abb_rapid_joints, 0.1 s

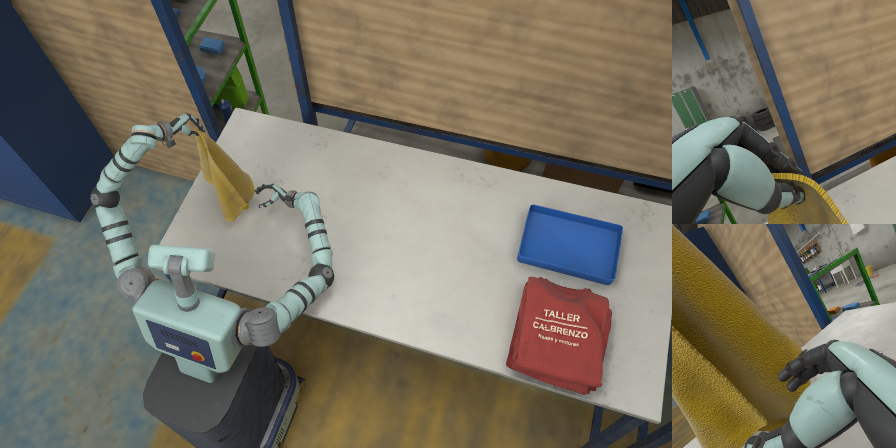R joints 72 33 -35 67 143 -68 33, 600 20 972, -57 79 -23, 81 58 0, 57, tips 12 4 105, 18 74 105, 3 74 106. L joints 130 69 -59 78 116 -85 79, 594 152 1337, 31 -50 -81, -94 -3 -34, 0, tips 10 -29 105, 19 -40 105, 4 -41 106. Torso joints 156. Base. Camera -403 -859 2877, 44 25 -86, 35 -93 -9
T_ROB_R: MoveAbsJ [72.3,32.6,-35.1,66.7,142.7,-68.3,33.4], vmax, fine, tool0;
T_ROB_R: g_MoveTo 56.6;
T_ROB_R: Set_thumb [12.4,4.5,104.7];
T_ROB_R: Set_index [17.7,73.7,105.2];
T_ROB_R: Set_middle [3.0,73.6,105.5];
T_ROB_L: MoveAbsJ [129.6,68.6,-59.0,77.8,115.6,-85.1,78.8], vmax, fine, tool0;
T_ROB_L: g_MoveTo 0.0;
T_ROB_L: Set_thumb [10.0,-29.3,105.1];
T_ROB_L: Set_index [19.0,-40.0,104.8];
T_ROB_L: Set_middle [4.0,-41.0,106.2];
Set_torso [156.1];
Set_base [0.0,0.0,0.0];

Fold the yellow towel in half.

T_ROB_R: MoveAbsJ [70.8,31.6,-36.3,71.2,138.9,-63.4,34.4], vmax, fine, tool0;
T_ROB_R: g_MoveTo 57.0;
T_ROB_R: Set_thumb [12.4,4.1,104.7];
T_ROB_R: Set_index [17.6,73.1,105.2];
T_ROB_R: Set_middle [3.1,73.0,105.5];
T_ROB_L: Set_thumb [14.3,-49.6,97.7];
T_ROB_L: Set_index [15.7,-27.4,98.6];
T_ROB_L: Set_middle [4.2,-33.7,102.4];
Set_base [0.0,0.1,0.0];
